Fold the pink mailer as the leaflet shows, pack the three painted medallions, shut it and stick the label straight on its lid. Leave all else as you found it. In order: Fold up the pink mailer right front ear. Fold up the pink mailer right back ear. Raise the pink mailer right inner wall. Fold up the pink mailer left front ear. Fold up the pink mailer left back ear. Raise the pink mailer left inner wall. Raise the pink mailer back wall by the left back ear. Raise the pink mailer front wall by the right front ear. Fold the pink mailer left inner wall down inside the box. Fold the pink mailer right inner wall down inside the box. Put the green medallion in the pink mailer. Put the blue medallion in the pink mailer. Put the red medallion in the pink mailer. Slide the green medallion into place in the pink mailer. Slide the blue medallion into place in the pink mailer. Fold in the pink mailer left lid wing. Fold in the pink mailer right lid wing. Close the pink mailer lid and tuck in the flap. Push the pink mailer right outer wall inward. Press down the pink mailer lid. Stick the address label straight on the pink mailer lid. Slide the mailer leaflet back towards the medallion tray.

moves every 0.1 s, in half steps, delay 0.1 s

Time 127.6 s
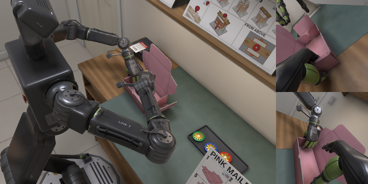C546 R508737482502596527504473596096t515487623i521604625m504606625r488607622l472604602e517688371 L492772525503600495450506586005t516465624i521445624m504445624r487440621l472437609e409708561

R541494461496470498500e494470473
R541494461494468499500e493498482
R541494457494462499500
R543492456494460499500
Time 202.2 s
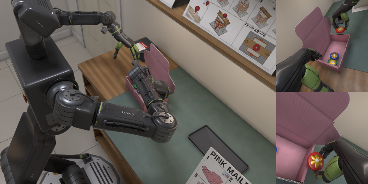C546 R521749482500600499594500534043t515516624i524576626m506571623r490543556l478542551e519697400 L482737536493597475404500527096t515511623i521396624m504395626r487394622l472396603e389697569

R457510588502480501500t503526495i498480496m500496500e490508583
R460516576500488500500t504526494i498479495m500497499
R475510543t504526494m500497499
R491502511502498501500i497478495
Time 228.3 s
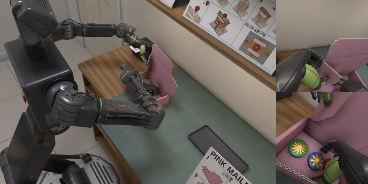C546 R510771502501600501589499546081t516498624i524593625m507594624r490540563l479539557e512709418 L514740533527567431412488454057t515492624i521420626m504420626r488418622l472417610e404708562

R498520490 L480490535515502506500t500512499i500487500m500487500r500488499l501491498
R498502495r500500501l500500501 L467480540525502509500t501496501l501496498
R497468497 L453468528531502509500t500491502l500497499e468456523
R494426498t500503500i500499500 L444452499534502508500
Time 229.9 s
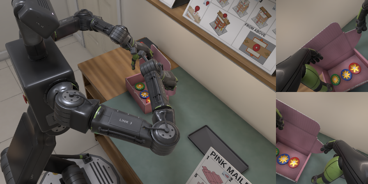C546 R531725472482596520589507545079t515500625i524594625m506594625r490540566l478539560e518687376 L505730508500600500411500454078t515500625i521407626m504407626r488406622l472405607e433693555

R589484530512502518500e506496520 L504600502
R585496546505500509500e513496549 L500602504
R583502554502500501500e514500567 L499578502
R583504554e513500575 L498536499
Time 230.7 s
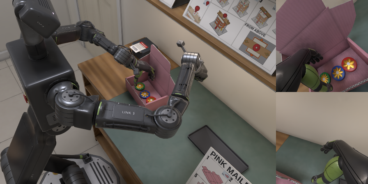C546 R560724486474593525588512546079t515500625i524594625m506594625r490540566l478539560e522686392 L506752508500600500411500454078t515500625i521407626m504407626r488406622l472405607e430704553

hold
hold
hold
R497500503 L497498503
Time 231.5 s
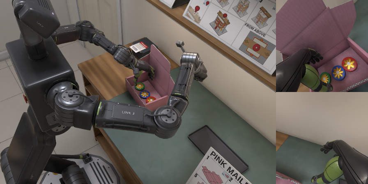C546 R559724487474593525588512546079t515500625i523593625m506594625r490540566l478539560e522687392 L505752508500600500411500454078t515500625i521407626m504407626r488406622l472405607e430704553

R489526495 L500568491e497528486
R489534495t500510500i500489500m500488500 L499580493
R489534495t500502500m500495500 L499570497
R486536496t500502500 L496552500
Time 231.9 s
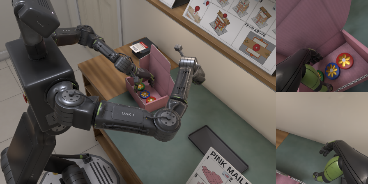C546 R558731486474593525588512546054t515511625i524580625m506580625r490540566l478539560e521690390 L506767506500600500411500454078t515500625i521407626m504407626r488406622l472405607e429711550

R486536498t500503500 L497532501
R487534499 L497524501
R486534498t500501500i500499500m500498500 L498522499
R475524491t500505499i500496499m500496499r500500498l501500498 L496520500
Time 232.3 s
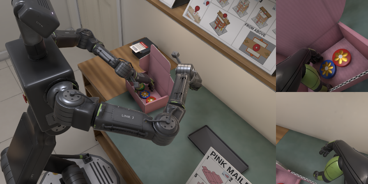C546 R555739485474593525588512546051t515513625i523579625m506579625r490540566l478539560e520694389 L506772507501600500411501454079t514502624i521407626m504408625r488406622l472405607e428713549

R470516485t500501500i501500500m501500500r500499500l501500500 Lt501497500
R470508483504500502500i500501500r500500501 L494520499m501498500
R473502482507502505500t500498500r500500501l500500501 Lt501496500m501497500
R474498484510502507500m500501500
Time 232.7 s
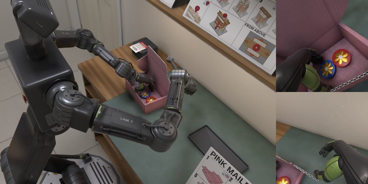C546 R549741482474593527588512546048t515516625i524579625m507579625r490540566l479539560e519695385 L506772507501600500411500454080t514502624i521407626m504408625r488406622l472405607e428713549

R470500489512500507500t500498500 Lt501495501m501496501
R466498492515502506500t500497500e491504466
R465496496519502506500t500496500 Lt502495501i499500500
R463494506525496509500 Lt502494501
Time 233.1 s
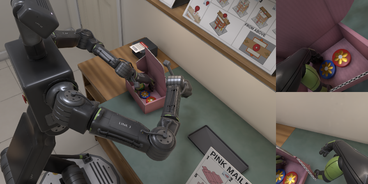C546 R543741480470588536588511545047t514517624i524579625m507579625r490540566l479539560e517697378 L506772507500600500411500454079t514502624i521407625m504408625r488406622l472405607e428713549

R463492515529490508500t501495500 Lm501496501
R467492521530488506500t502494500 Lt502494501
R471490527530484506500 Lt503493501
R476494531527482507500t503495500 Lm502495501
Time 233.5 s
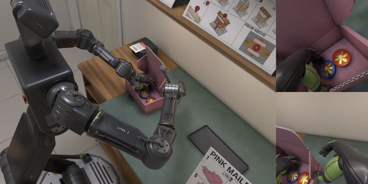C546 R535739484461575553583504556051t513514624i524579625m507579625r490540566l479539560e514701372 L506772506500600500411500454079t514501624i521407625m504408625r488406622l472405607e428713549

R482496531525484507500t504497501
R491498520517492505500 Lt503492502m502495502
R497500507506498502500t504500501
Rt503501500 Lt503492501
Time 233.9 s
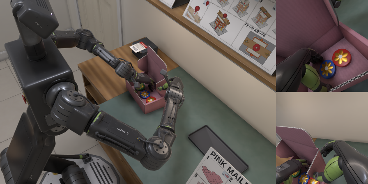C546 R532739489454567558578500562053t515511625i524579625m507579625r490540566l479539560e513704373 L506772507500600500411500454079t515501624i521407625m504408625r488406622l472405607e428713549

Rt503502500 Lt503492501
R498498504500500500500t501504500i500495500m500495500 Lt501496500i500501500m500499500
R493498510500496500500t500505500 Lt501492501i500504501m500501500
R488500517500492500500t499505500i500495500m500495500 Lt501491501i500505501m500502500
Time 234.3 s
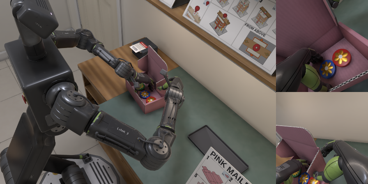C546 R531739489453567558578500563047t515514625i524575625m507576625r490540566l479539560e513704374 L506772507500600500411500454079t514501624i520408626m504408625r488406622l472405607e428713549

R487500520500492500500t500505500i500495500m500495500 Lt501492501i500503500
R489500519500494500500t500505500i500495500m500495500 Lt501492501m501500500
R491500516t501499500i501500500m500495500
R491498516500502500500i500501500m500495500 Lt501493501i501500500
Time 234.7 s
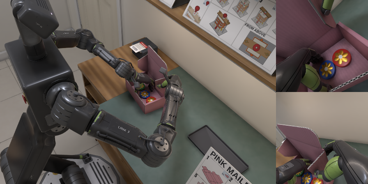C546 R530739493450567556575500567038t514518625i524571625m507571625r490540566l479539560e514705376 L506772506500600500411500454078t514502624i520409626m503408625r488406622l472405607e428713549

R492498514500506500500i500502500m500495500e503496508 Lt501495500
R494500513500508500500t501508499i499497499m500499499e504494506 Lt501496500i501499500
R496500514500510500500t502517498i499493499m500497499r500500497l500500498 Lm501499501
R497500512500512500500t503523495i499490498m499494497
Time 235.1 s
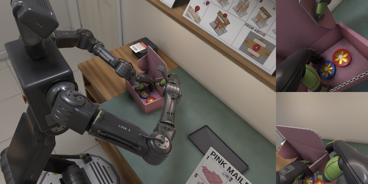C546 R529739496454567558578500563032t515521624i523570625m507568625r490540566l479539559e514704379 L506772506501600500411500454078t514502624i521409626m504408625r488406622l472405607e428713549

R498498510500514500500i499491498m499492497r500500497l501500497 Lt501496501i500498500
R500498511500514500500t501513497i499490498m499489497r500500497
R500498509500512500500t499506499i500491498m500490497r500500497l501501497 Lt501497501
R500496509500512500500t499505499i500493499m500492498r500500497
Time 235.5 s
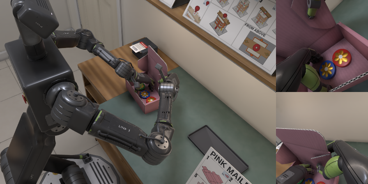C546 R530739498460567562584500554008t516536621i522559623m506559622r490540562l479539556e514707380 L506772507501600500411501454079t514502624i521408626m504409625r488406622l472405607e428713549

R503496508500510500500t499506499i500495500m500493499r500500497l500500498
R504498506500508500500t500507498r500500497l500500498
R500498504t501509498i500496499m500494499l500500498
Rt501510497i500494498m500493498r499501498l500501498
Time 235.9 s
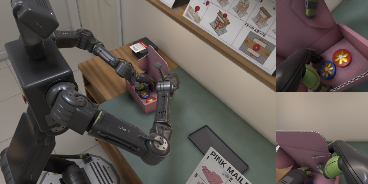C546 R531738499463567565587500549005t515536622i523556623m506556623r491540558l479540553e513708380 L506772507501600500411501454079t514502624i521407626m504409625r488406622l472405607e428713549

hold
Rt501511497m500492497l500501499
R497500503499500502500t500509498i499496499m500494498r500501499
R497502501493504512500t500503499i500499499m500498499r501500500
R500506496489506521500t500499500i500501500m500501500l500499500
R501506483491504516500t500497500i500504500m499503500r500499501
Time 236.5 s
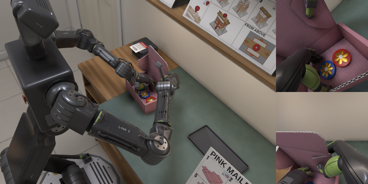C546 R531738498461567564588506547005t514536623i523556623m506556624r490541557l478541552e514707381 L506772507501600500411501454079t514502624i521407626m504409625r488406622l472405607e428713549

R500506470t500496500i500506501m500505500
R504502460t500489501i501512502m500513500r499500503l500500503e496484463
R510500456t500487501i500513502m500513500r500499504l501499503
R515496461494500498500t501488501i500511501m499511500r500500507
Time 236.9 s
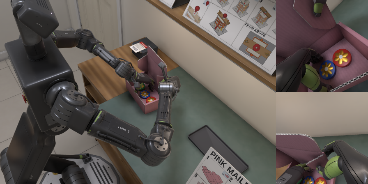C546 R531739492459566562588512546025t514527623i524566625m506568625r490540559l478540553e513705375 L506772507501600500411501454079t514502624i521407626m504409625r488406622l472405607e428713548

R517494466488498493500t501496500i500503500m500503500r500500505l501499504 L494518499
R523478462484498487500t500502500m500498500l500500504 L494502499
R526458459483498479500r500500502 L494482499t501496500e504488506
R511432470484500471500l500500502 L494444498t501497500e508472512
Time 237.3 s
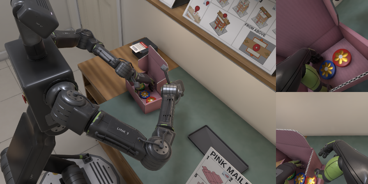C546 R536738484462573557588511546038t515520624i524572625m506573625r490540565l479539557e513701371 L506772507500600500411500454079t514501624i521407626m504408625r488406622l472405607e428713549

R489414484487500466500 L493410497t501500500i500499500e511460516
R479406493489500465500 L481402494498500499500t500501500e505460518
R479408498488502467500 L466414492494500499500e496468520
R482414501487502466500 L443442486487500499500e474484526
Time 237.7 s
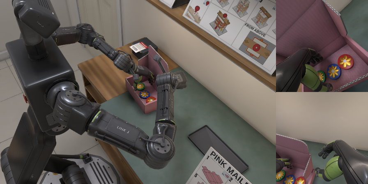C546 R536720479484586548589492545034t515522624i524571625m506572625r490540566l479539559e516691369 L503754505501600499411500454077t515499624i521407626m504407626r488406622l472405607e429704553

R482424507487502466500 L422472484482500496500
R481448524487504466500 L429488502475500491500
R481472540487508466500 L447494527471500487500
R480486550488510467500 L461498544469500486500
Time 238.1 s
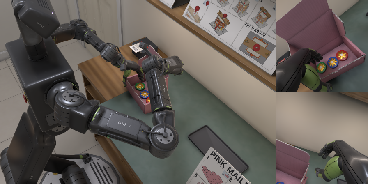C546 R534706481508592539586474544034t515522624i524571625m506572625r490540566l479539559e520687380 L490748504505599484411497454077t515499624i521407626m504407626r488406622l472405607e413705561

R481490553488510468500 L469500547468500484500
R482490551486510468500e511484596 L471500546468498484500
R481492553488510468500 L471500546470498485500
R476496566490508474500 L474500545470500485500
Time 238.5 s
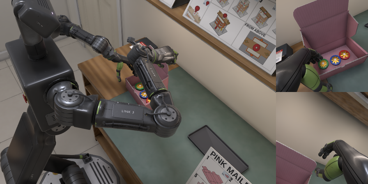C546 R531704493533590528581458541034t515522624i524571625m506572625r490540566l479539559e522684400 L484747514516591461411496454077t515499624i521407626m504407626r488406622l472405607e389702567

R471500572493506482500 L477504542470504485500
R479502548496502489500 L489514535469510486500e452468505
R493500517 L501520527472514490500
L509510515483510493500
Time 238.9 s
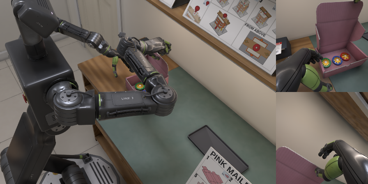C546 R527704505544587523577450540034t515522624i524571625m506572625r490540566l479539559e520684415 L480749521522579443410495458077t515499624i521407626m504407626r488406622l472405607e378697568

R501498494502500501500 L506502502
R498498495
hold
hold
